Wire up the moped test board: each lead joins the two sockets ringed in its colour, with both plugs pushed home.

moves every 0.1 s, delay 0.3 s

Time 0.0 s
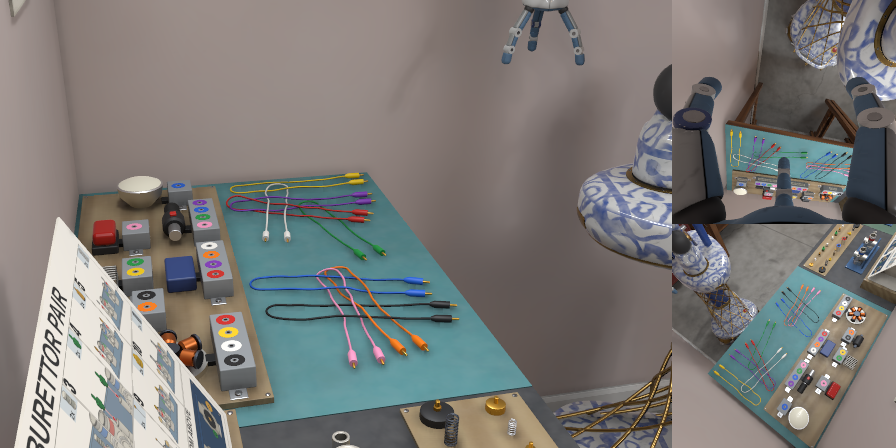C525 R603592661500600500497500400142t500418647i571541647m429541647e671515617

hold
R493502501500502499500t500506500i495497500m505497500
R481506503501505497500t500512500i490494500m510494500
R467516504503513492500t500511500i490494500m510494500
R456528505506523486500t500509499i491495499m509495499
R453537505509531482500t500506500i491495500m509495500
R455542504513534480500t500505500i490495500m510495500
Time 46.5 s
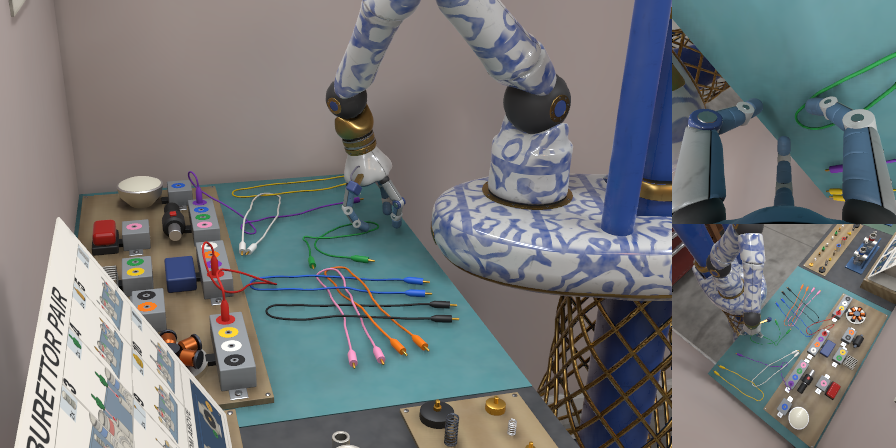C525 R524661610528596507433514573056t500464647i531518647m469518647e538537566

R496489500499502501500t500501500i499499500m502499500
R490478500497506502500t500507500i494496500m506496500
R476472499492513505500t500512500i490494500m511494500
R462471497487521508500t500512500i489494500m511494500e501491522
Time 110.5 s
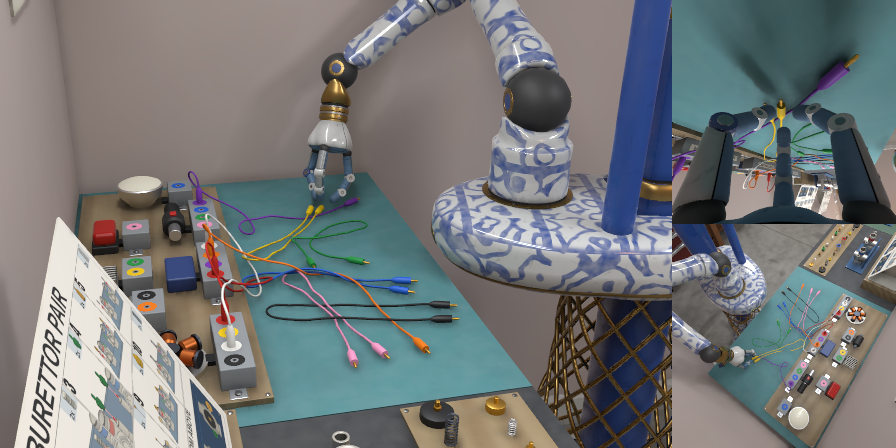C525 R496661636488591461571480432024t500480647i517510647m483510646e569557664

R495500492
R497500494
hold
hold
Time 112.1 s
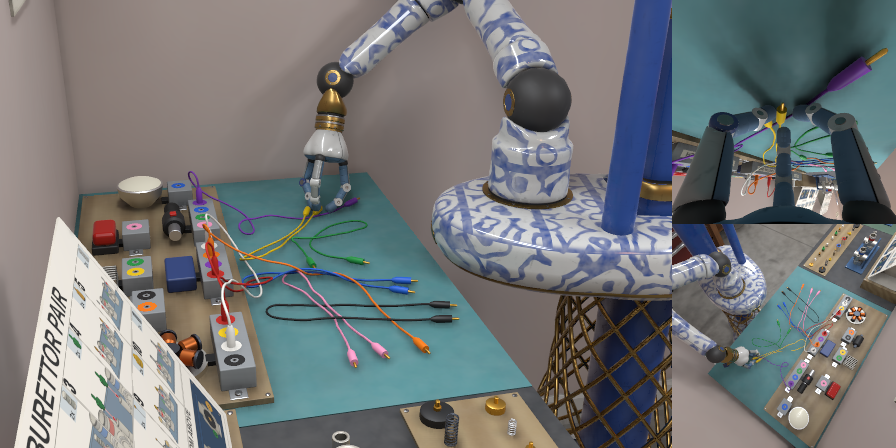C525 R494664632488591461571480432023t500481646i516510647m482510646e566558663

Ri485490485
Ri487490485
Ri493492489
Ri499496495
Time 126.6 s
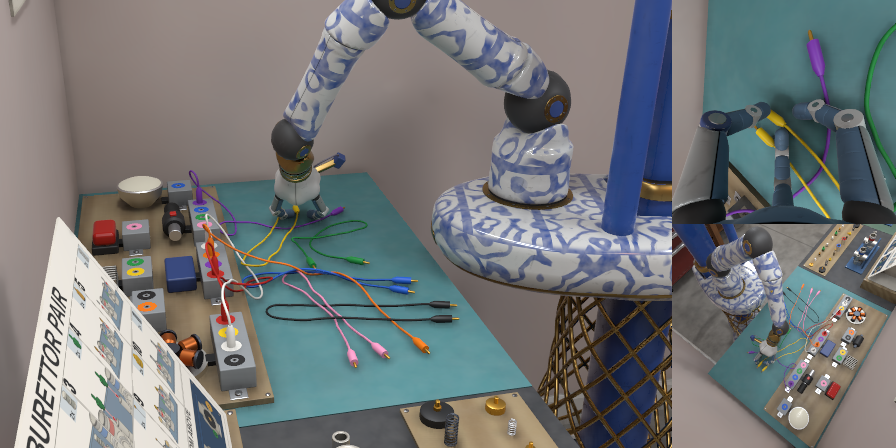C525 R484664627501579562498562421029t500474647i520507644m481507644e526548568

Ri499507503m496516505
Ri502509502m495517504
R499504501500498500500i505511499m495518503
R498502502501491499500
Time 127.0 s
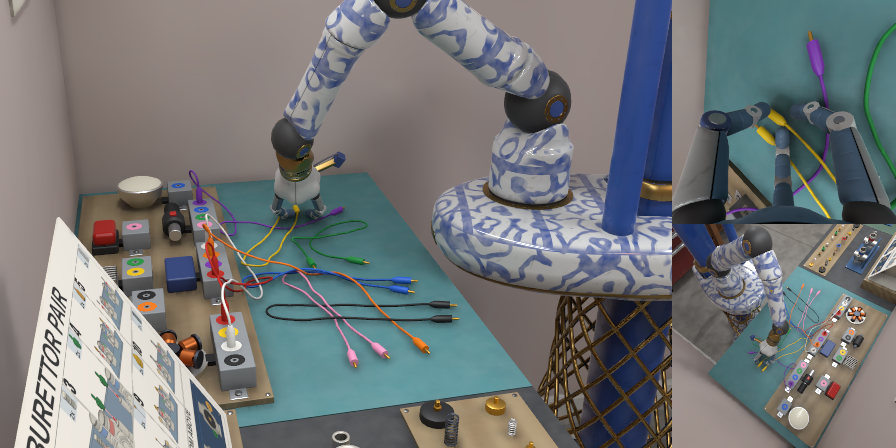C525 R484663626501579562498562421027t500474647i516507646m482508645e526548568

R497502502503484499500
R498509501502487500500i501497500m497499500
R499517500i501491500m494496499
R499516501i501490502m491497500
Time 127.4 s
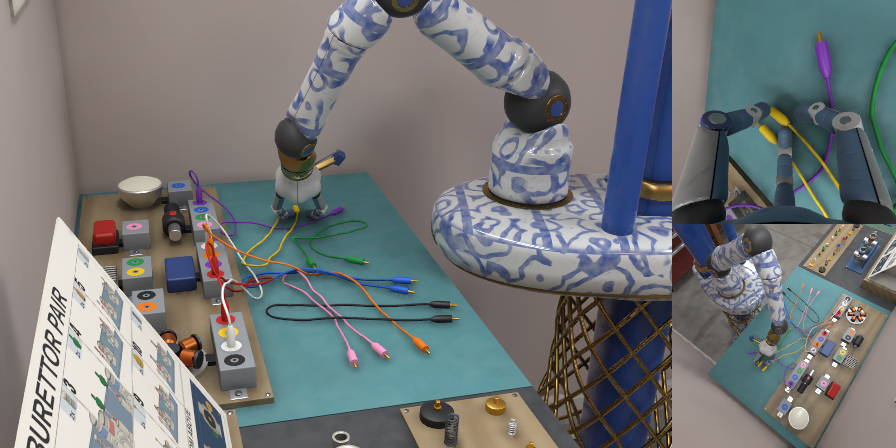C525 R483663627494577563507563423031t500474647i520513644m484512645e527548565

R499511503i501499504m487505505
Ri501510505m486515507
Ri505522507m489523507
hold
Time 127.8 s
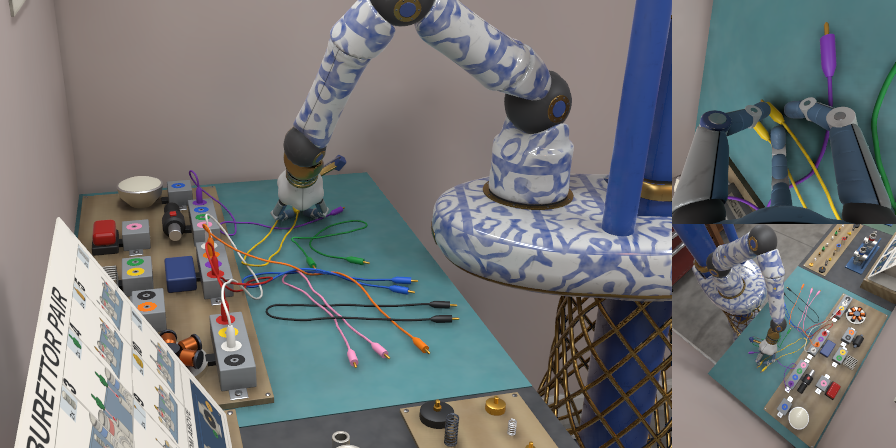C525 R482666626491577563511564424024t500474647i518497642m484500639e526550563

Rt500498500i485503499m513501501
Ri478498488m517497495
hold
Ri488502493m507503498
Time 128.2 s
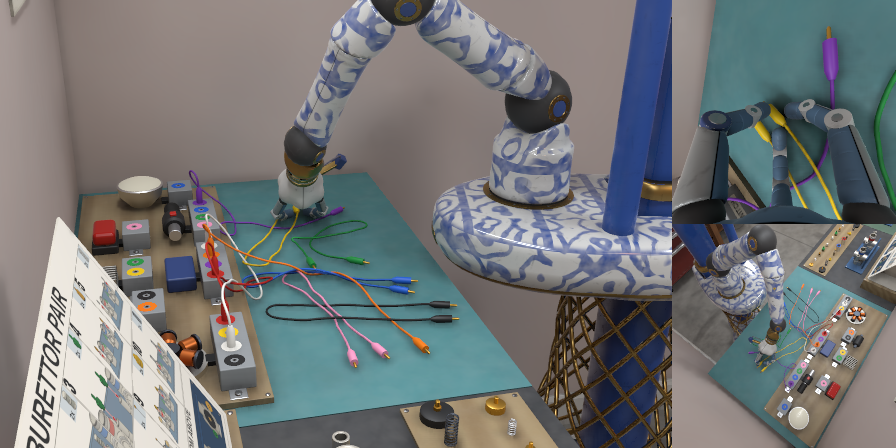C525 R482665627491577563511564424024t500473647i516499643m483503640e527550563

Ri487503494m506506500
Ri487502493m505506501
Rt500501500i486501493
hold
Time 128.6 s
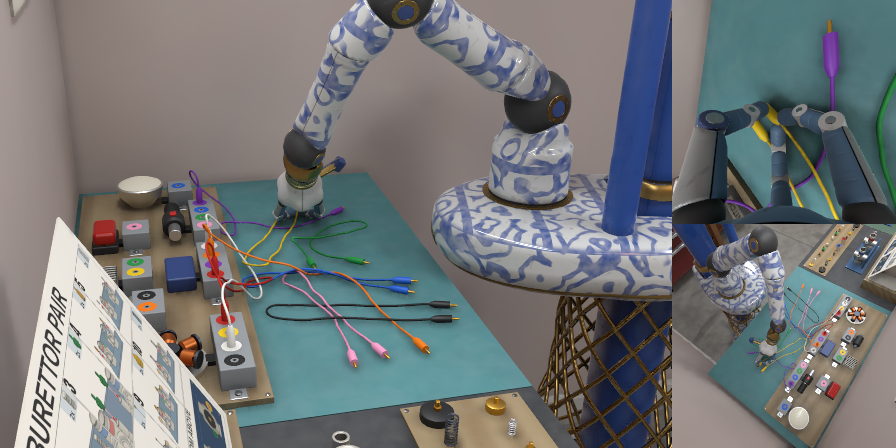C525 R482667627490577563511564424015t500472646i507496639m490498638e526551562

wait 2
R499492500
R496479497499501501500
R491464488496504507500t500499500i487499492m508502498
R485455478492507513500t500499500i488498492m512498495
R479454470488510518500i487498491m514497494
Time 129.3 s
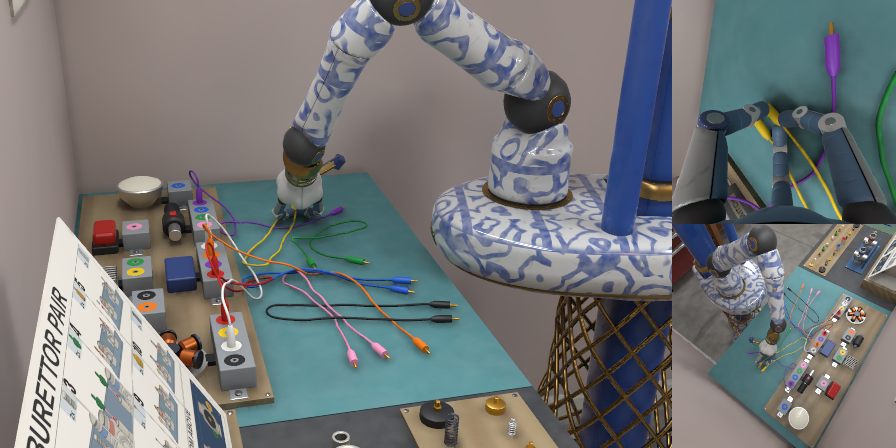C525 R481663626490577563510563423014t500472646i504499638m488503641e528547564

R473458464485513521500i486499490m515496494
R470464459482515522500i485499490m515496493
R468468457480516523500m516496493
R467473456477517523500
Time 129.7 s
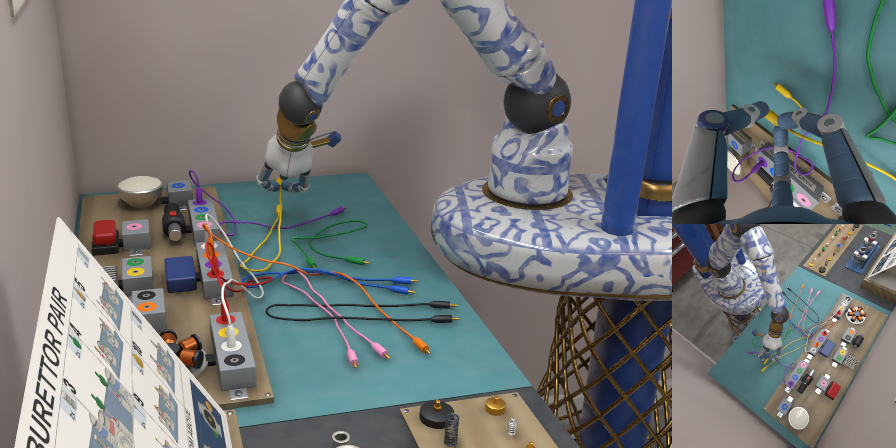C525 R473644614479583552485549414014t500472646i504499638m488502642e541533570

R467477454475518522500
R465480453473519520500
R464484451471518518500
R464489452469518516500
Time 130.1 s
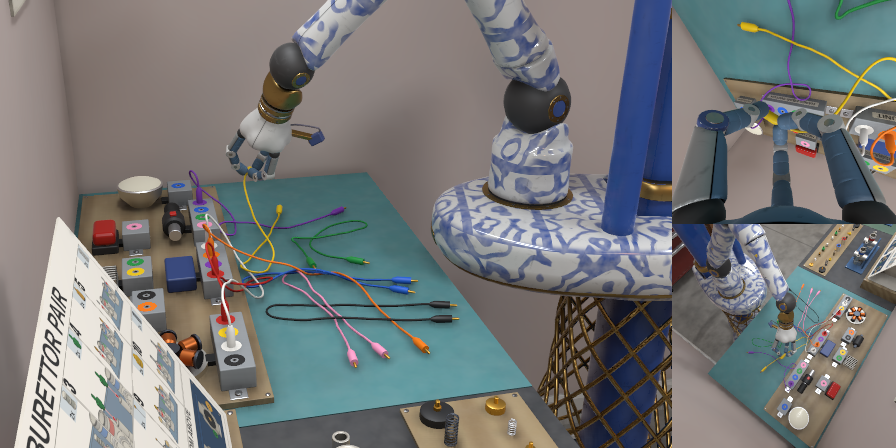C525 R459632594461587531452510413013t500471646i503499638m489501643e548528572

R463493452469517514500
R462497451469516512500
R462503451469515510500
R463512453471513508500
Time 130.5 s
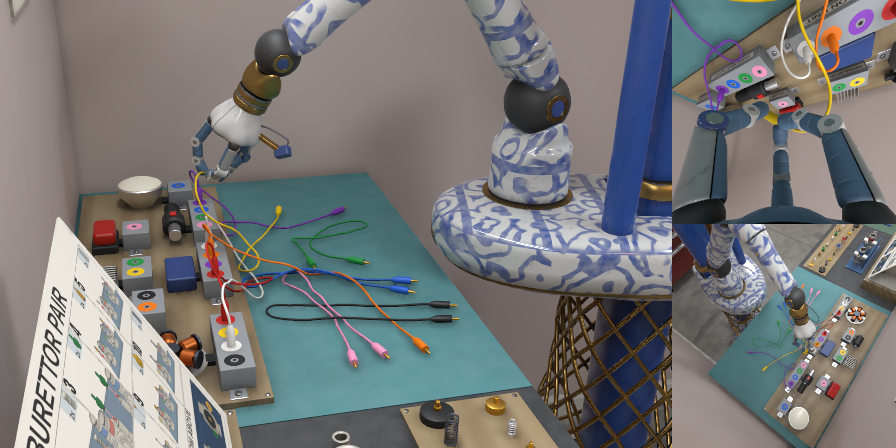C525 R443626573446584506434462435013t500471646i503499638m489501643e545529574

R464521455473511506500
R469531463478508504500
R475538473484506503500
R485534485491503502500
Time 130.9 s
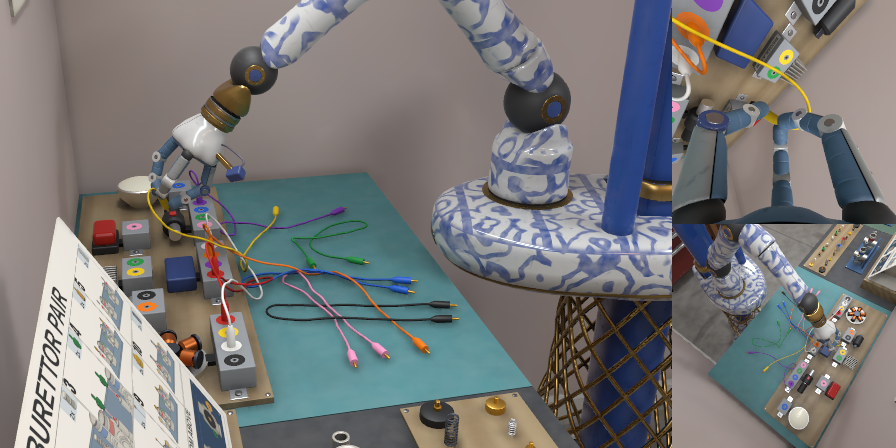C525 R427630551436575484430435471013t500471646i503499638m489501643e533537575

R493526493
R499514498
R500506500
hold
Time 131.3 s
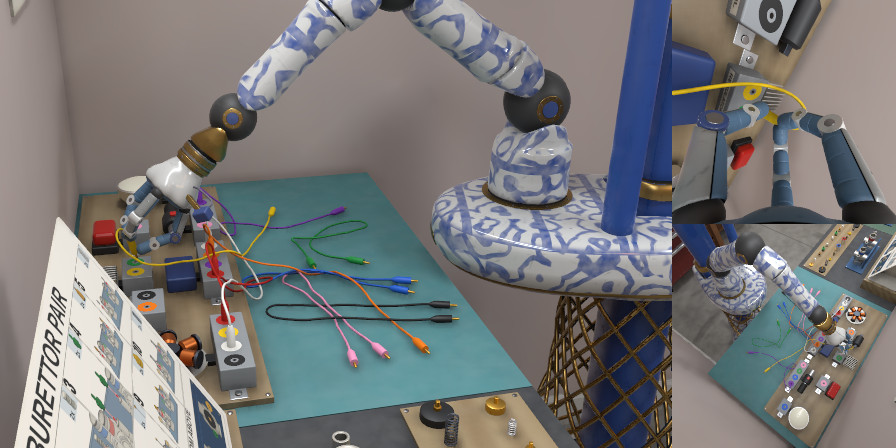C525 R420643543433571477430430486013t500471646i503499638m489501643e523548577

hold
R502500501494500502500
R504499501488500505500
R504497502485499507500
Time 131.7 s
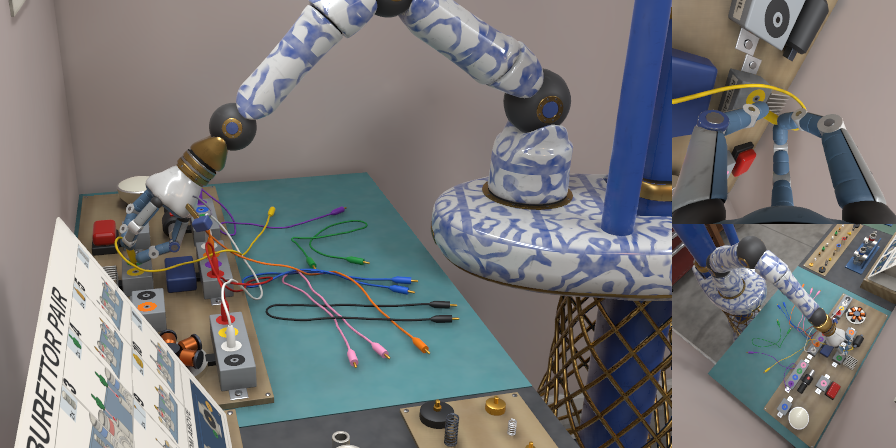C525 R420644543433571477431429486013t500471646i503499638m489501643e522549577

R503496501485499507500e490514558
R502496500490500504500e494512539
Re498506518
R500500499499499501500
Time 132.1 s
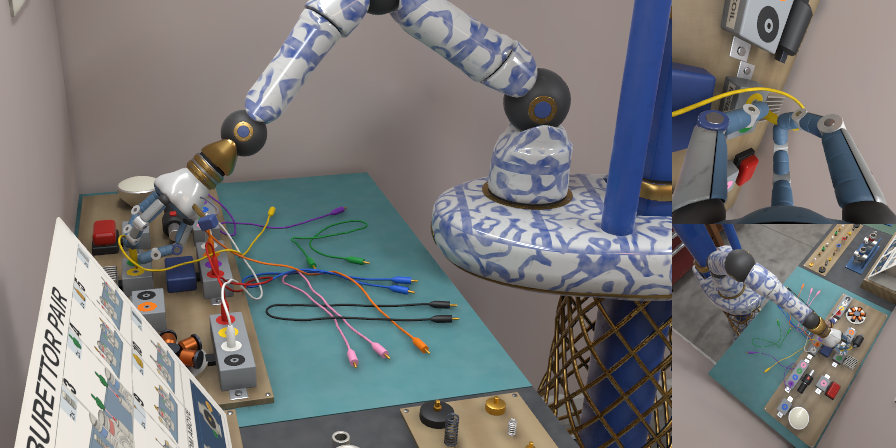C525 R421644543428560465436423499013t500471646i503499638m489501643e518552597

hold
R500500501
hold
hold
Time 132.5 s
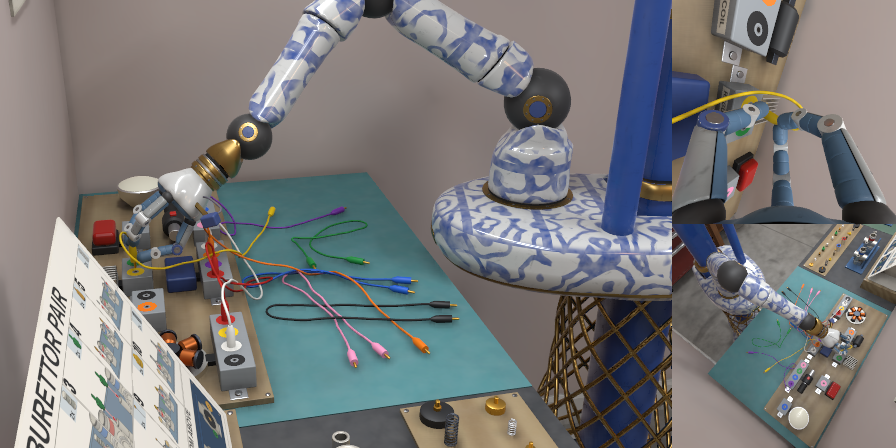C525 R421643543427557463438422502013t500471646i503499638m489501643e517554602

hold
hold
hold
R500501500
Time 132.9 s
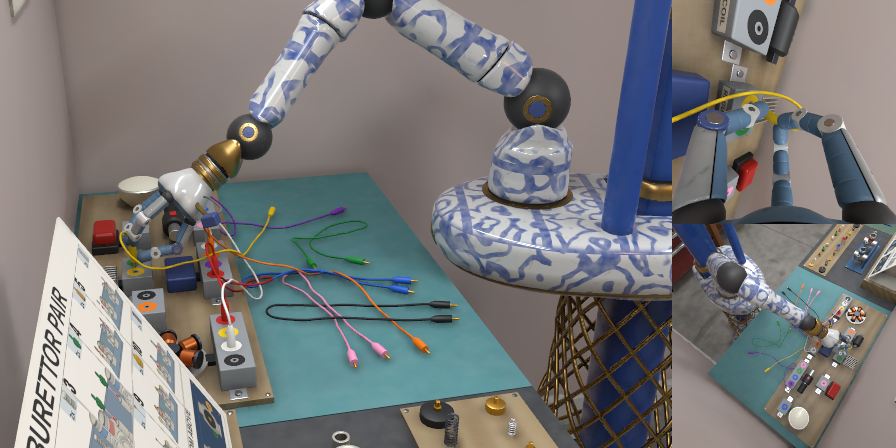C525 R421643543427557462438422502013t500471646i503499638m489501643e517554602

R500503501499500501500
R500503501
R500503501
R500503500
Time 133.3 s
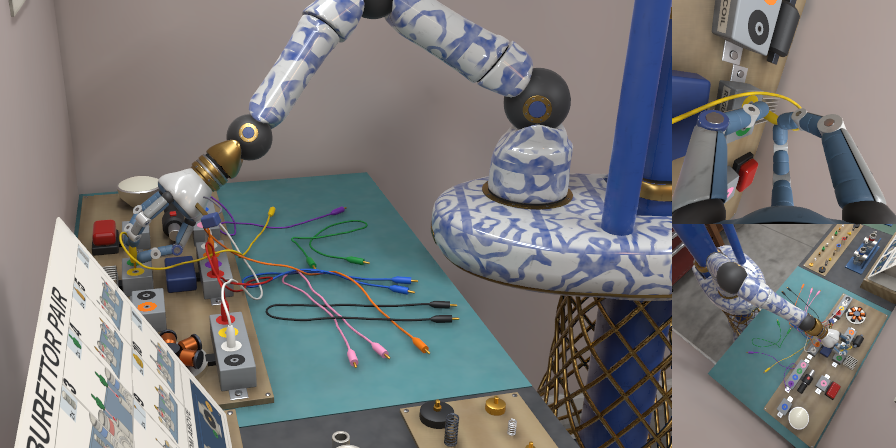C525 R421644543427557462438421502013t500471646i503499638m489501643e517555603

R500505500
R500505500
R501505500
R501504500
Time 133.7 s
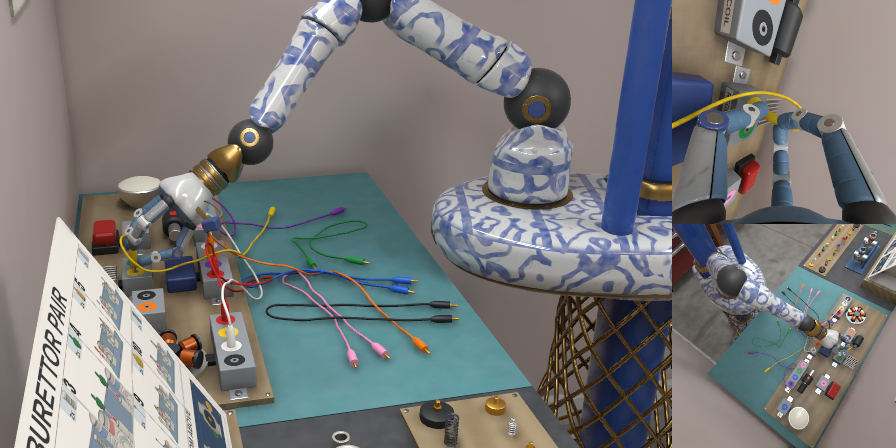C525 R421645544427556462438421503013t500471646i503499638m489501643e516556603

hold
hold
R501505500
R501507500
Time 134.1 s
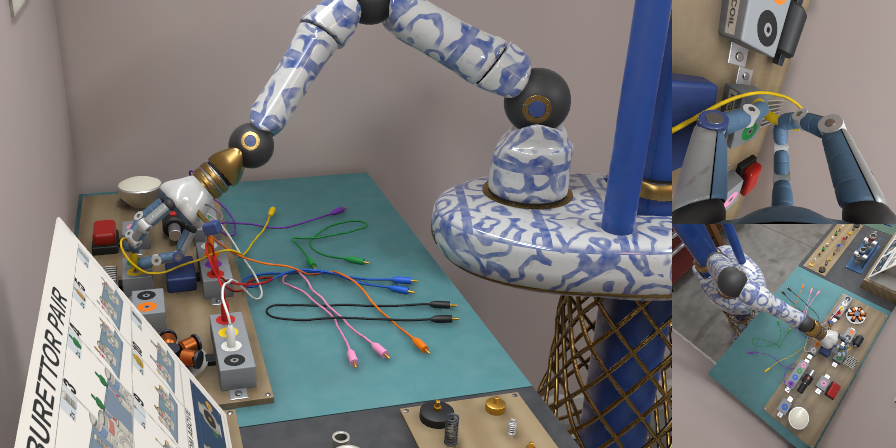C525 R421646544426556462439421503013t500471646i503499638m489502643e516557603

R501508501
R501509501m515496493
R502510500500500499500
R502512500i484495489m515494493
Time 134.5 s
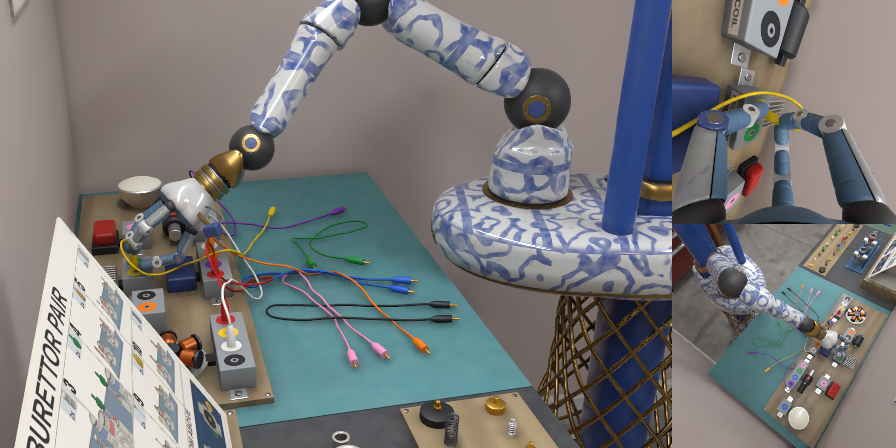C525 R421647544426556462439421503013t500471646i504501638m489504643e515558604

R501513500i484493488m514493493
R500513500i484494489m516495494
Rt500496502m516496494
hold
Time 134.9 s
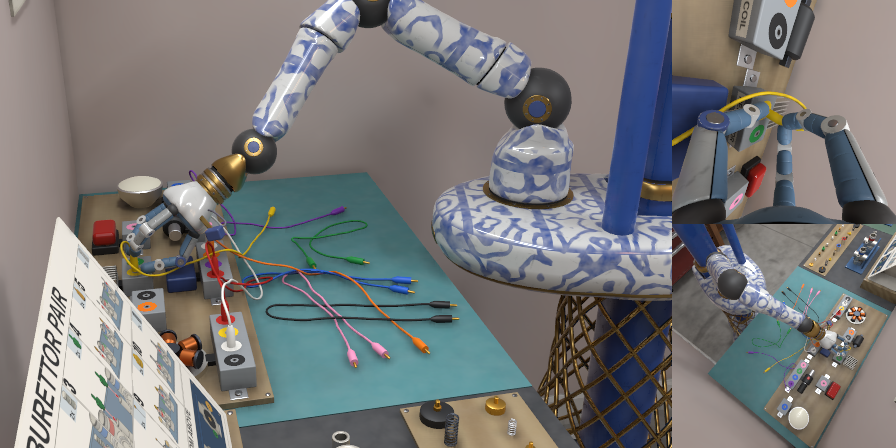C525 R422649544426555462439421503013t500474646i505503639m490506644e515559604

hold
hold
R498506499t500501501i505502504m497499501
R497502499t500503501i511505506
R497499499t500504501m497499501
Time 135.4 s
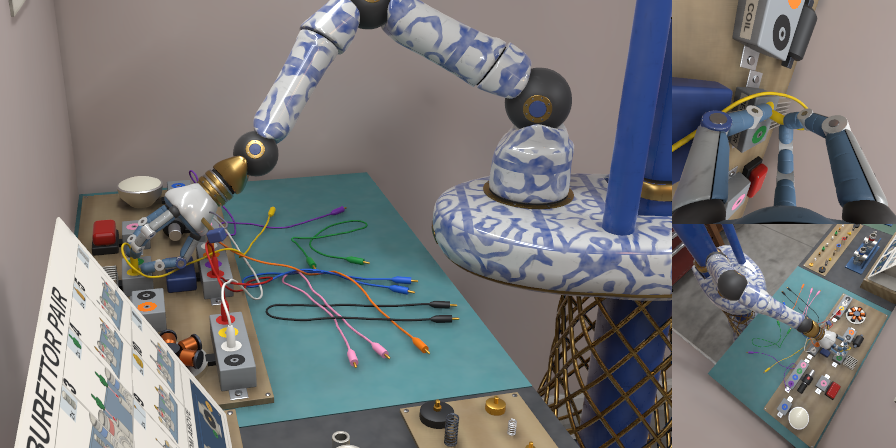C525 R423649544426555462439421503013t500476646i506505640m491508645e515559605

R498496499i510505505m493502500
R504495501t500502500i504502502
R508497504m495502500
R511499506
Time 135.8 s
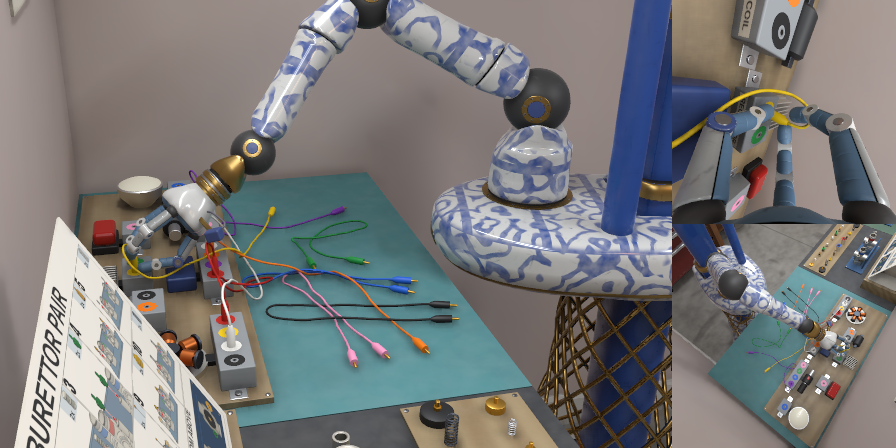C525 R422649544427556462438421503021t500478647i516509646m487508646e515558604

R512498506
R508499504
hold
R500500501
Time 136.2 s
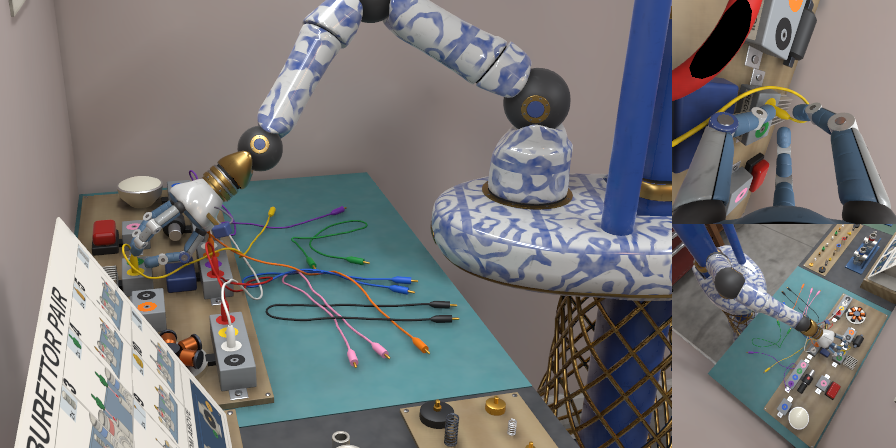C525 R426648546427556462438421503024t500480647i518510647m483510646e517556606

hold
R501498501
R505489503
R511479508502500500500
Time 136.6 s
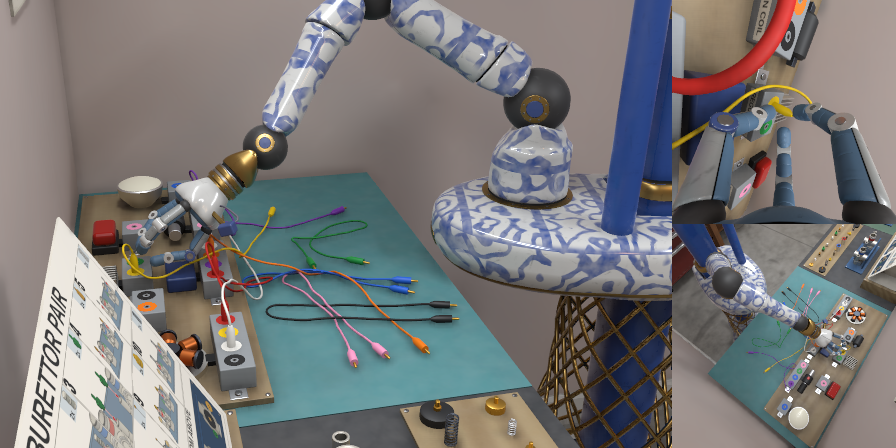C525 R427648547427556462438421503024t500480647i518510647m483510646e517555607

R520471518510499499500
R526468527519497497500
R527474532527496496500
R525484533530495494500
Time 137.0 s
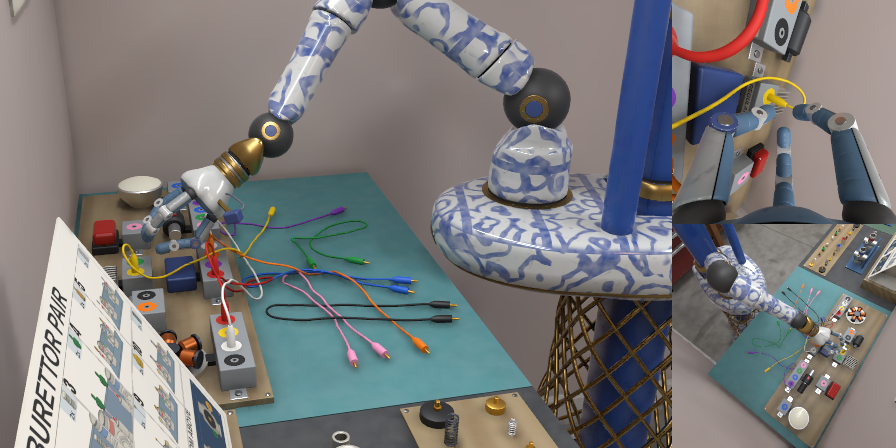C525 R431640551427559465438421498024t500480647i518510647m483510646e524546606

R522489532532494493500
R520493532532493491500
R519495532532492489500
R519499534535490486500
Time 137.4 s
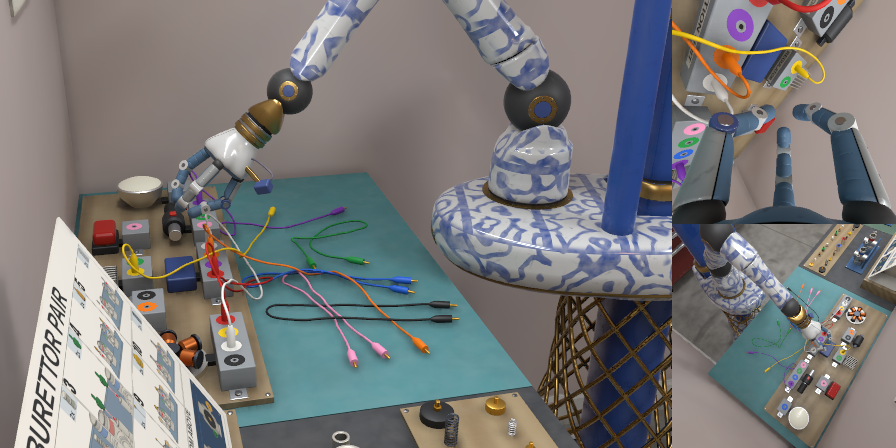C525 R442633565434573486435434463024t500480647i518510647m483510646e540530586

R520503536537488482500
R520506537537487478500
R519509538536487476500
R518513538533487473500
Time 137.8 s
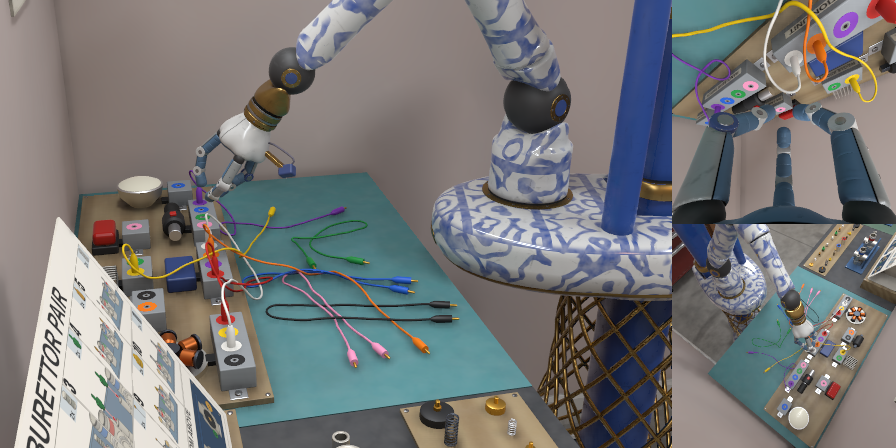C525 R451633579449584516435474429024t500480647i518510647m483510646e548531564

R518517538531487470500
R518522540528487467500
R518526541526488466500
R516532540521490467500
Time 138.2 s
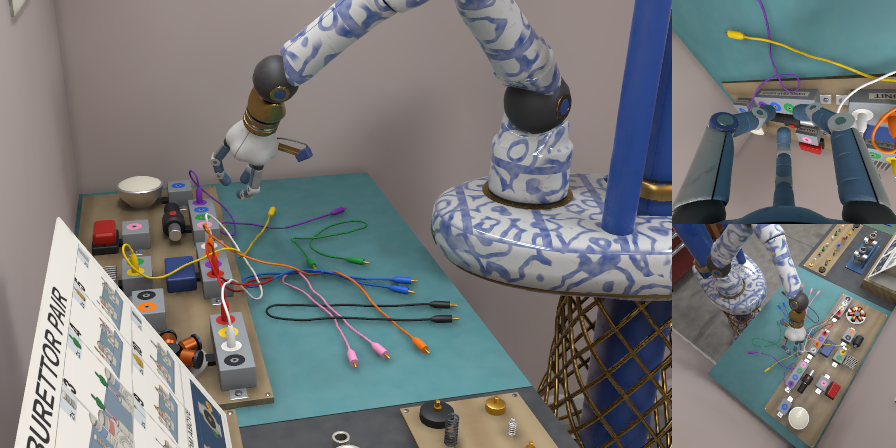C525 R460638596475584549452533419024t500480647i518510647m483510646e542540554

R513536537516492471500
R509532527510495481500
R506523516
R503512507
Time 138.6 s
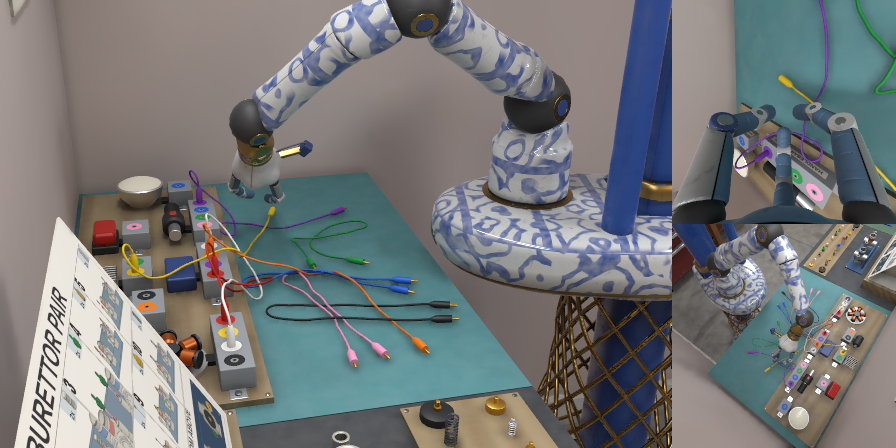C525 R467651614502570572489571431024t500480647i518510647m483510646e528557552

R501505503500500500500
hold
hold
R500504504
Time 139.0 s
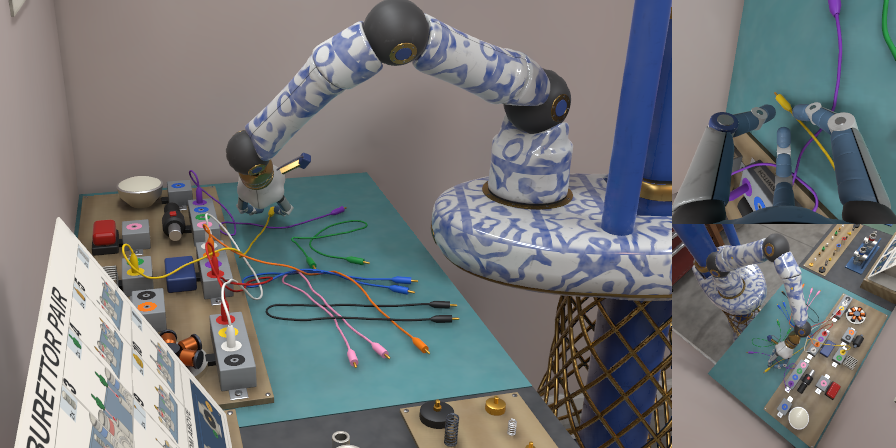C525 R469658618505567574496575433024t500480647i518510647m483510646e524562552

R500509509499501501500
R500512511
R500513510
R500516507
